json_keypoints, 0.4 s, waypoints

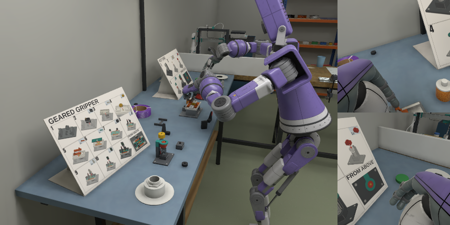R 513 -390 161, 46 11 -88, 22 -98 -1, 58, tips 15 11 124, 24 84 125, 7 84 125, -10 40 66. L 527 -16 76, 5 -37 -93, -100 -1 -5, 1, tips 16 -34 124, 16 -57 126, 6 -44 67, -10 -42 59. Base. Camera 162 1513 657, 28 -87 -39, -95 -31 0
{"right": {"points": [458.1, -403.4, 267.2, 504.7, -351.9, 161.8, 522.0, -428.2, 161.2], "thumb": [15.0, 10.7, 124.4], "index": [23.8, 83.5, 125.3], "middle": [6.6, 84.4, 125.4], "ring": [-9.9, 39.9, 65.8]}, "left": {"points": [521.1, 28.0, 187.2, 516.5, -16.2, 75.3, 537.4, -15.9, 76.3], "thumb": [15.6, -34.2, 124.3], "index": [16.3, -56.7, 125.5], "middle": [6.2, -43.7, 67.1], "ring": [-10.1, -42.2, 59.2]}, "base": [0.0, 0.0, 0.000]}

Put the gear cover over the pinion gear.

{"right": {"points": [506.2, -409.2, 209.2, 525.9, -372.1, 91.8, 532.1, -439.8, 91.2], "thumb": [15.0, 17.8, 124.4], "index": [23.8, 78.6, 125.3], "middle": [6.6, 78.8, 125.2], "ring": [-9.9, 39.9, 65.2]}, "left": {"points": [521.3, 59.7, 237.2, 512.5, 15.4, 125.1, 541.7, 15.7, 126.5], "thumb": [15.7, -30.0, 124.3], "index": [15.2, -62.9, 125.6], "middle": [6.2, -44.7, 71.4], "ring": [-10.1, -41.2, 64.5]}, "base": [0.1, 0.0, 0.000]}
